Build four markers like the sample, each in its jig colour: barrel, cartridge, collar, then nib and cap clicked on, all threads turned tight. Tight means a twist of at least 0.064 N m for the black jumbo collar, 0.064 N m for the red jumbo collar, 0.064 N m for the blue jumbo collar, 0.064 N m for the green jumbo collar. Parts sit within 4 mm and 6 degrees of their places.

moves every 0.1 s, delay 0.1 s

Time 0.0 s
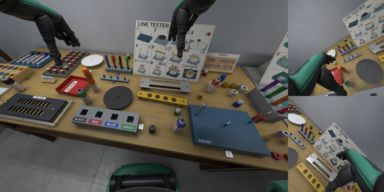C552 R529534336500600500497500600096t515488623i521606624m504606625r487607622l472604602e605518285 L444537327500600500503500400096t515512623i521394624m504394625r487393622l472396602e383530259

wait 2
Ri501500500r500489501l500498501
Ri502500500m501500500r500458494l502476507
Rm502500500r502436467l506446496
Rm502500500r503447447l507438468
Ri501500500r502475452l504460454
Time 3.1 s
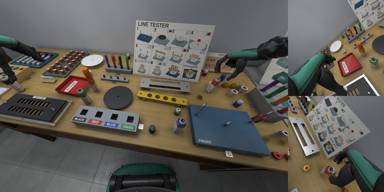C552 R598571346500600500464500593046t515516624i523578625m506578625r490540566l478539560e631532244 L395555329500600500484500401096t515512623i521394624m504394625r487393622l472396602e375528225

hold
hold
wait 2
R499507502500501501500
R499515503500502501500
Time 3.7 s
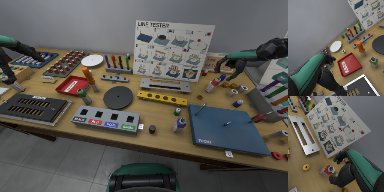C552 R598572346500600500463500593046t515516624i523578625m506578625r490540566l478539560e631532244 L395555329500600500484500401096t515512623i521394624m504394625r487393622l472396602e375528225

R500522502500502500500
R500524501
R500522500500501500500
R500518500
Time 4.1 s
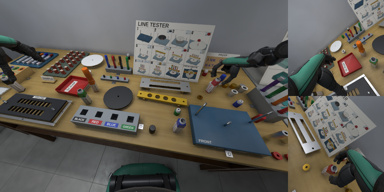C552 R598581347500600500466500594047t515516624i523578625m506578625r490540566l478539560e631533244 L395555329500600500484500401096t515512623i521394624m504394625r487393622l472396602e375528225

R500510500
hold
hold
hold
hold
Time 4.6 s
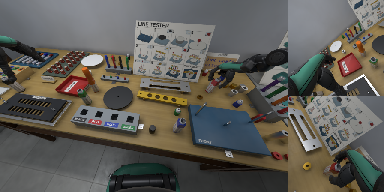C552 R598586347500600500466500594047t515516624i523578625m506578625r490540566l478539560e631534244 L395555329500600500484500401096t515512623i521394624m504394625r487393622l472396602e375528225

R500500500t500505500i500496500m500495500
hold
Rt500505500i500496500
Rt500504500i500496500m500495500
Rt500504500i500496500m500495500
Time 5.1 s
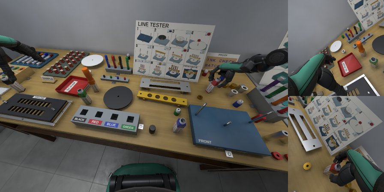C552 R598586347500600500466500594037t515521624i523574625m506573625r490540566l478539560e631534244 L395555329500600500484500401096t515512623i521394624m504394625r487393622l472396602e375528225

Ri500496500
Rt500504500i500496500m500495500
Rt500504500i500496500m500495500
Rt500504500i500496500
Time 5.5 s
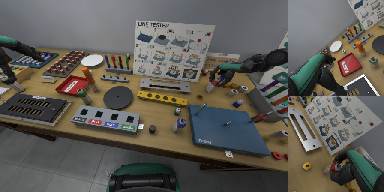C552 R598586347500600500466500594029t515524624i523569625m506568625r490540566l478539560e631534244 L395555329500600500484500401096t515512623i521394624m504394625r487393622l472396602e375528225

Rt500504500i500496500m500495500
Rt500499500i500496500m501500500
Ri500498500
Rt500507498m500497498
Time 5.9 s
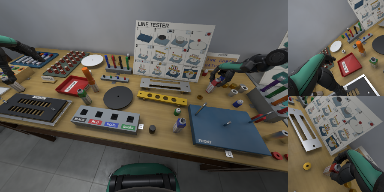C552 R598586347500600500466500594024t515526625i523565625m506564626r490540566l478539560e631534244 L395555329500600500484500401096t515512623i521394624m504394625r487393622l472396602e375528225

Rt501516496i500496498m499493497r500501498l501500497
Rt502520495i499494498m499491497r500500497
Rt501517495i499493497
Ri499492498r500500497l501501497
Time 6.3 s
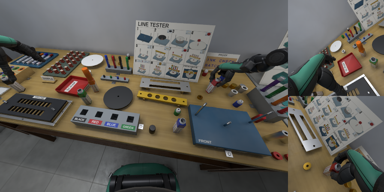C552 R598586347500600500466500594021t516528624i524565625m506564625r490540564l479539558e631534244 L395555329500600500484500401096t515512623i521394624m504394625r487393622l472396602e375528225

Rr500500497
R500495500
R499486500r500500497l500500498
R493475499
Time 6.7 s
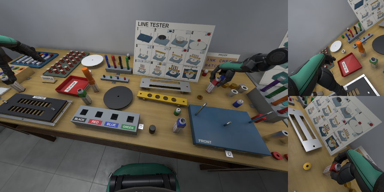C552 R598585347500600500466500594021t515528624i524565625m506564625r490540561l479540555e631534244 L395555329500600500484500401096t515512623i521394624m504394625r487393622l472396602e375528225

R484467496500499500500
R473463494500498500500t501516496r500501498l500501498
R465462493500497500500
R459467491500497500500e498495512
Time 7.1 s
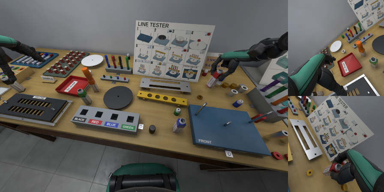C551 R589570345500600500465500594021t515528624i524565625m506564625r490540558l479540552e630532245 L395555329500600500484500401096t515512623i521394624m504394625r487393622l472396602e375528225

R455473490500497500500r500501499l500501499e497493514
R452480489500497500500e494496519
R449487488499497500500 L500500500
R447492488500497500500r499501499
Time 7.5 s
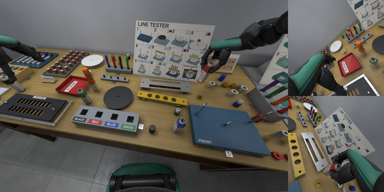C551 R569560341500600500460500592021t515528624i524565625m506564625r490541557l478542551e629531251 L395555329500600500484500401096t515512623i521394624m504394625r487393622l472396602e375528225

R447493489500498500500
R448493488500498500500
R448493488500497501500e483495531
R447494488500497501500
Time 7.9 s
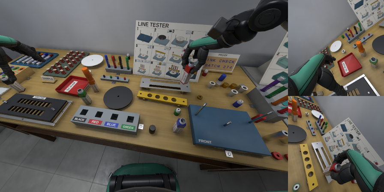C552 R547557335500600500457500590021t515528624i524565625m506564625r490542556l478542551e624531263 L395555329500600500484500401096t515512623i521394624m504394625r487393622l472396602e375528225

R447494488500497500500
R447494488500497500500
R448494489500497501500
R448494488500497501500e467491532
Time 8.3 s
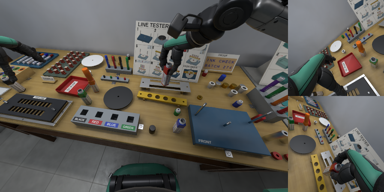C551 R523554330500600500453500589021t515528624i524565625m506564625r490542556l478542551e614529278 L395555329500600500484500401096t515512623i521394624m504394625r487393622l472396602e375528225

R448494488500497500500e463488531
R448493488500498500500e459489529
R448493488500498500500e457490526
R449493489500497501500e456491522
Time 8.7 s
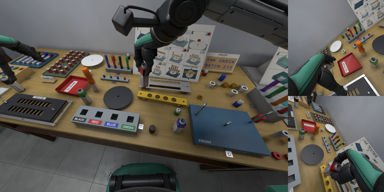C551 R501552325500600500450500587021t515528624i524565625m506564625r490542556l478542551e598525291 L395555329500600500484500401096t515512623i521394624m504394625r487393622l472396602e375528225

R454495490e459491517
R462495492501498500500
R473496493
R484498495500499501500
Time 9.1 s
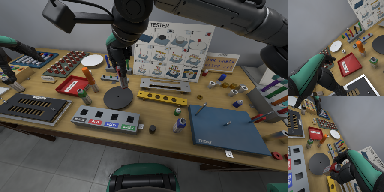C552 R482549321501600500447500585021t515528624i524565625m506564625r490542556l478542551e580520299 L395555329500600500484500401096t515512623i521394624m504394625r487393622l472396602e375528225

R494499498
hold
hold
hold
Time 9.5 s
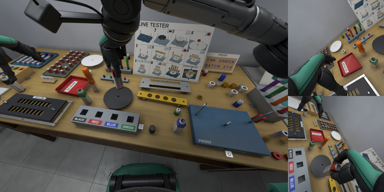C552 R479549320500600500447500585021t515528624i524565625m506564625r490542556l478542551e576520300 L395555329500600500484500401096t515512623i521394624m504394625r487393622l472396602e375528225

B500501499
B498505495
B496510489
B493515483
B491520479
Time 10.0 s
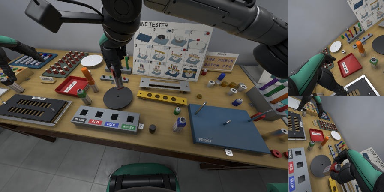C552 R479549320499600500447500585021t515528624i524565625m506564625r490542556l478542551e576520299 L395555329500600500484500401096t515512623i521394624m504394625r487393622l472396602e374528225

B490526474
B489530468
B487534464
B485537460
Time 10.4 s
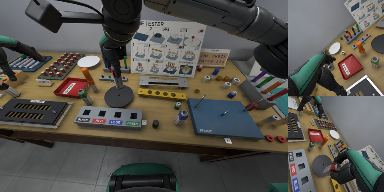C551 R479549320499600500447500585021t515528624i524565625m506564625r490542556l478542551e576520300 L395555329500600500484500401096t515512623i521394624m504394625r487393622l472396602e375528225

B484541457
R499499499 B483543454
B483546452
B483548450
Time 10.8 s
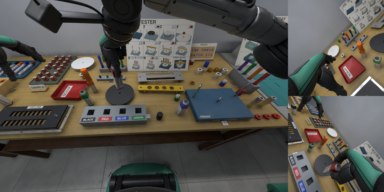C551 R479549320499600500447500585021t515528624i524565625m506564625r490542556l478542551e576520300 L395555329500600500484500401096t515512623i521394624m504394625r487393622l472396602e375528225

B482549448
B481549448
B482548448
B482548449
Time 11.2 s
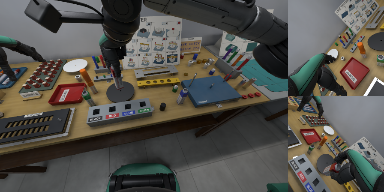C552 R479549320500600500447500585021t515528624i524565625m506564625r490542556l478542551e576520297 L395555329500600500484500401096t515512623i521394624m504394625r487393622l472396602e373528226

B482547451
B483545453
B484542455
B485539458
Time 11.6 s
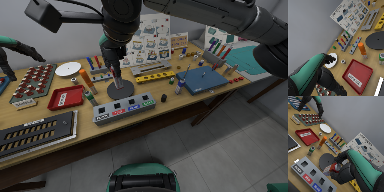C551 R479549320499600500447500585021t515528624i524565625m506564625r490542556l478542551e576520297 L395555329500600500484500401096t515512623i521394624m504394625r487393622l472396602e373528226

B486535462
B488531467
B489527471
B491523476
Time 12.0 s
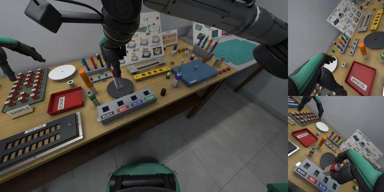C551 R479549320500600500447500585021t515528624i524565625m506564625r490542556l478542551e577520300 L395555329500600500484500401096t515512623i521394624m504394625r487393622l472396602e375528225

B493518481
B495513486
B496508492
hold
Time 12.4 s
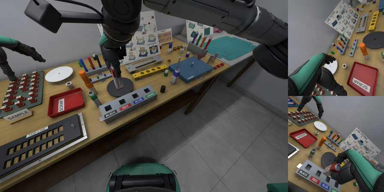C551 R479549320500600500447500585021t515528624i524565625m506564625r490542556l478542551e577520300 L395555329500600500484500401096t515512623i521394624m504394625r487393622l472396602e375528225

hold
hold
hold
hold
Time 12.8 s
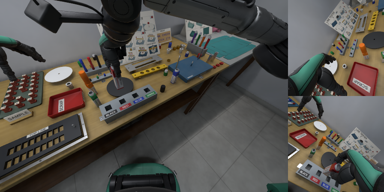C551 R479549320499600500447500585021t515528624i524565625m506564625r490542556l478542551e576520300 L395555329500600500484500401096t515512623i521394624m504394625r487393622l472396602e375528225

hold
hold
hold
R500507500
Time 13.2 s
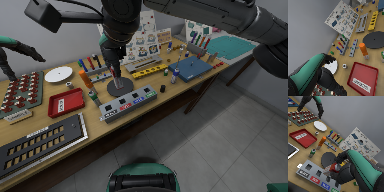C551 R479549320500600500447500585021t515528624i524565625m506564625r490542556l478542551e576520300 L395555329500600500484500401096t515512623i521394624m504394625r487393622l472396602e375528225

R499515500
R498524499
R497530499t500515495i498491497m500491496r500501499
R497533499
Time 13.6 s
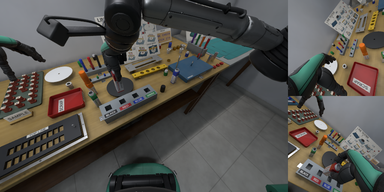C551 R479555320500600500447500585021t515528624i524565625m506564625r490542556l478542551e577523300 L395555329500600500484500401096t515512623i521394624m504394625r487393622l472396602e375528225

R498532499
R499524499
R499514499t501516496i499493498m500492497e500503500
R499508499
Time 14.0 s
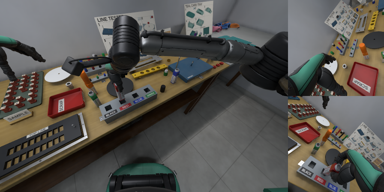C552 R478568320500600500447500585021t515528624i523564625m506563625r490543556l478542551e577530300 L395555329500600500484500401096t515512623i521394624m504394625r487393622l472396602e375528225

R500503500
hold
hold
hold
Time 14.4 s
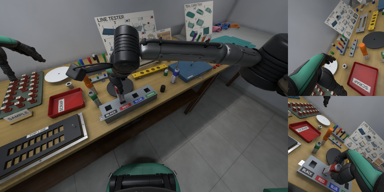C551 R477571320500600500447500585021t515528624i523564625m507564625r490543556l478542551e577530300 L395555329500600500484500401096t515512623i521394624m504394625r487393622l472396602e375528225

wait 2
R500503501499499499500
R500507503
R499508503
R499507502500499500500
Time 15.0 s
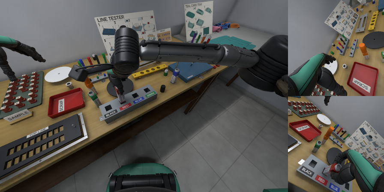C551 R477573321501600499446501584021t515528624i523564625m507564625r490543556l478542551e576530301 L395555329500600500484500401096t515512623i521394624m504394625r487393622l472396602e375528225

R500506500
R501505500
R500504500
R500503500
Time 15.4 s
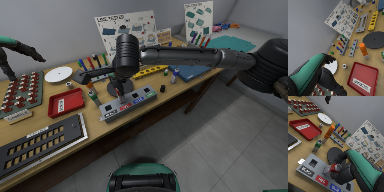C551 R477575321501600499445501584021t515528624i523564625m507564625r490543556l478542551e576532301 L395555329500600500484500401096t515512623i521394624m504394625r487393622l472396602e375528225

hold
hold
hold
R500507499
R500515499
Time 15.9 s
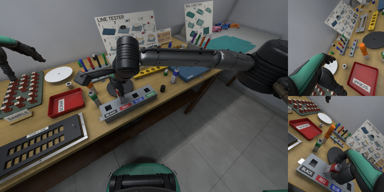C551 R477576321501600499445501584021t515528624i523564625m507564625r490543556l478542551e576532301 L395555329500600500484500401096t515512623i521394624m504394625r487393622l472396602e375528225

R500519500
R500517500
R501512500
R500507499
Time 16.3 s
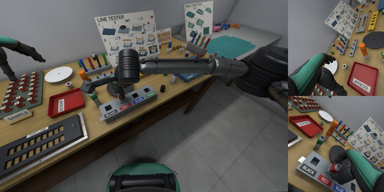C552 R477583321501600499445501584021t515528624i523564625m507564625r490543556l478542551e576536300 L395555329500600500484500401096t515512623i521394624m504394625r487393622l472396602e375528225

R500503499
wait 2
Rt501513497i500495499m499494498
Rt500504499i500498499m500498499
Rt500499500i500501500m500501500
Rt500499500
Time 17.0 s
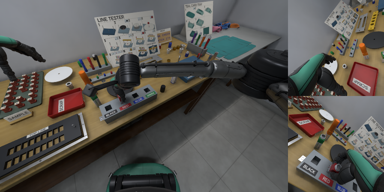C551 R477585321501600499445501584022t515527624i523564625m507564625r490543556l478542551e577537300 L395555329500600500484500401096t515512623i521394624m504394625r487393622l472396602e375528225

Rt500498500i500502500m500502500
Rt500498500i500503500m500502500
Rt500495500i500506500m500507500r500499501l500499501
Rt500491500i500511500m500512500r500499502
Rr500500505l501498505
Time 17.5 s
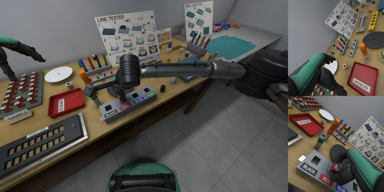C551 R477585321501600499445501584032t515523624i523569625m507569625r490542556l478541551e577537300 L395555329500600500484500401096t515512623i521394624m504394625r487393622l472396602e375528225

Rr500499504l501499503
Ri501502500r500499507l500500504
Rl500499504
R500498500r500499505
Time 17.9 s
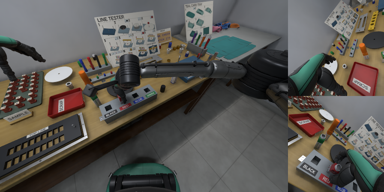C551 R477585321501600499445501584046t515516624i523577625m507578625r490541561l478540555e577537300 L395555329500600500484500401096t515512623i521394624m504394625r487393622l472396602e375528225

R500491500r500500502l501499503
R500482500r500500501e499488501
R499474500
R496471500500499499500
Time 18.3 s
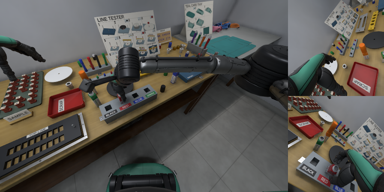C552 R477581321501600499445501584047t515516624i524577625m507578625r490540566l479539559e577535300 L395555329500600500484500401096t515512623i521394624m504394625r487393622l472396602e375528225

R481476501500495500500
R465484502500491500500
R454492503500488501500e463496505
R450498502500486501500e460498503
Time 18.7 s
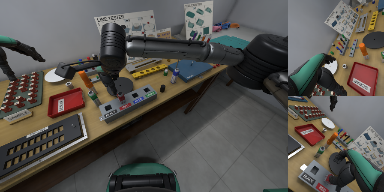C552 R469571322501600499440501580047t515516624i524577625m507578625r490540566l479539559e569530302 L395554329500600500484500401096t515512623i521394624m504394625r487393622l472396602e375528225

R453501502501487501500
R459503502501489501500
R471505502501492501500
R484506501501496501500
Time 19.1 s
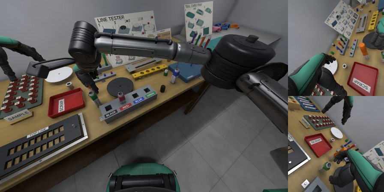C551 R448572322501600499425501566047t515516624i524577625m507578625r490540566l479539559e553531302 L395555329500600500484500401096t515512623i521394624m504394625r487393622l472396602e375528225

R493505500501498501500
R497503500500499501500
hold
hold
